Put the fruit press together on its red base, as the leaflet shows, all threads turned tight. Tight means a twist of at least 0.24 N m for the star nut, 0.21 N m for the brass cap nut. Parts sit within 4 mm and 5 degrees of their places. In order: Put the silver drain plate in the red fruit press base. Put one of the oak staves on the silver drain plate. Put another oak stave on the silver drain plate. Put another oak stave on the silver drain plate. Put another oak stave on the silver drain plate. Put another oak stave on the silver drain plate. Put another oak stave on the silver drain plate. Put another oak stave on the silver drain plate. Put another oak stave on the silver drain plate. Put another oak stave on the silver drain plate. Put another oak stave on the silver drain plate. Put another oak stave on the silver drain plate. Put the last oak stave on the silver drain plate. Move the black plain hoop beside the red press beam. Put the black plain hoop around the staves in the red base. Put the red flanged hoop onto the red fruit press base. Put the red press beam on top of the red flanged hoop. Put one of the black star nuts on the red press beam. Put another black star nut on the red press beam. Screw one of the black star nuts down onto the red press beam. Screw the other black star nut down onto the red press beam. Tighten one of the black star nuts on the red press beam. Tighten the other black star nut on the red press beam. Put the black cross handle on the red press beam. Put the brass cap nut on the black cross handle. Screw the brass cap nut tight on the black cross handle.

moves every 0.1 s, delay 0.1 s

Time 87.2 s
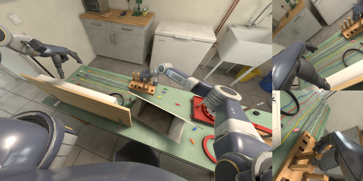C554 R519643379503597525405495532019t515529625i523564626m506563626r490541566l479539559e589582299 L422575339500600500468500405096t515512623i523394624m506394625r490460566l479461560e378569262

Rt500506500i500493500m500494500
Rt500506499i500493499m500494499
Rt500502499i500498499m500498499
Rt501510497i499496498m500496498r500500499
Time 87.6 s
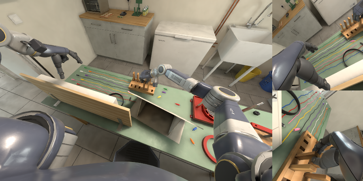C554 R519644379503597525405495532009t515533625i524557626m507557626r490541566l479539559e589583299 L422575339500600500468500405096t515512623i523394624m506394625r490460566l479461560e378569262

Rt502517494i499494497m499494496r500500497l500500497
Rt502521493i498491497m499491496
Rm499491496r500500497
Rt502519493r500500497l501501498
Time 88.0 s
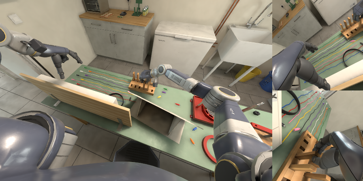C554 R519644379503597525405495532007t515536624i524558625m506557625r490540563l479540556e589583299 L422575339500600500468500405096t515512623i523394624m506394625r490460566l479461560e378569262

R500496498i498490496l501501498
R500484498r500500497l501501498
R501469499l500500498e505482504
R501453499r500501497l500500498e507473505
